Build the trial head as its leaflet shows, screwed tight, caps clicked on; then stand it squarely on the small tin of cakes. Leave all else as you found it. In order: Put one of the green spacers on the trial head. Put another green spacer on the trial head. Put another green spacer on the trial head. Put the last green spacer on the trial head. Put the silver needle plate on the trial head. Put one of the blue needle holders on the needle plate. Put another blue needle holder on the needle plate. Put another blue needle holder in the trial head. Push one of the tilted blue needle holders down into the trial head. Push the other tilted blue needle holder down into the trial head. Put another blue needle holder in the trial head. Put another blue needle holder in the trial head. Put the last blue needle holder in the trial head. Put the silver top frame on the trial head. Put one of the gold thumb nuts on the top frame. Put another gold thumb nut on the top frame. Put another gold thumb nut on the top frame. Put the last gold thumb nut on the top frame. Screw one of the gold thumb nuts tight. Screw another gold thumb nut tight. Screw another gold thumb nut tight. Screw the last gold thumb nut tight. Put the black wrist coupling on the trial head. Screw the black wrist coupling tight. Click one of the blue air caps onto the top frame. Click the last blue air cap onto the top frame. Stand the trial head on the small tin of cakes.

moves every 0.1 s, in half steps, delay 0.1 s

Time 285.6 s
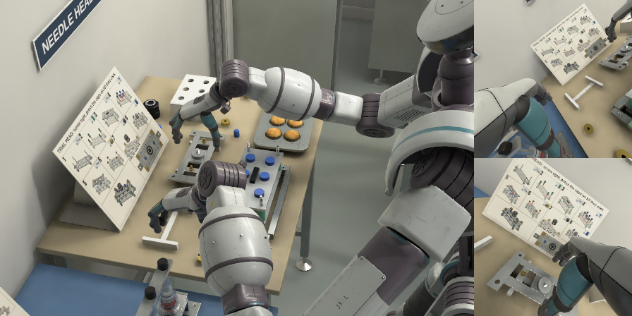C539 R463813652500600499403500522100t521498653i530618654m506618654e598795656 L465794540500600500591500460119t522514652i530370653m506370655e516772421

R499556502t500501500i500497500m500498500
R499542502502502501500t500504500i500494500m500494500
R501530503t500508500i500491500m500491500
R502516501t500510500i500490500m500490500
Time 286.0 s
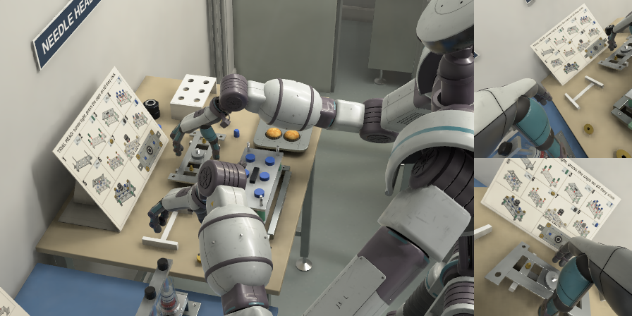C539 R463826652500600499403500523096t521499653i530615654m506616654e600798653 L465794540500600500591500460119t522514652i530370653m506370655e516772421

R500506500t500510500i500494500m500495500
Rt500503500i500495500m500495500
Ri500498500m500499500
Rt500505500i500495500m500498500
